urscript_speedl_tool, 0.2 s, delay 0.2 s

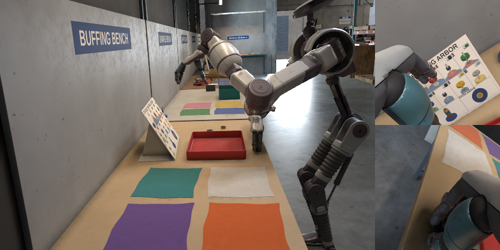R 345 565 1694, 0 100 0, -26 0 -97, 14, tips 22 39 153, 30 73 155, 6 75 155. L 11 210 1861, 0 100 0, 100 0 -9, 119, tips 22 14 152, 30 -130 154, 6 -130 154. Base. Camera 586, -1 24 97, 100 5 0

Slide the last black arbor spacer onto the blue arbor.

speedl(in_tool([-0.005, 0.001, -0.026, 0.00, 0.00, 0.00]), a=5) # right
rq_move(255) # right
set_thumb([0.000, 0.000, 0.000]) # right
set_index([0.000, 0.000, 0.000]) # right
set_middle([0.000, 0.000, 0.000]) # right
speedl(in_tool([0.000, 0.000, 0.000, 0.00, 0.00, 0.00]), a=5) # left
rq_move(0) # left
set_thumb([0.000, 0.000, 0.000]) # left
set_index([0.000, 0.000, 0.000]) # left
set_middle([0.000, 0.000, 0.000]) # left
set_base([0.000, 0.000, 0.00])
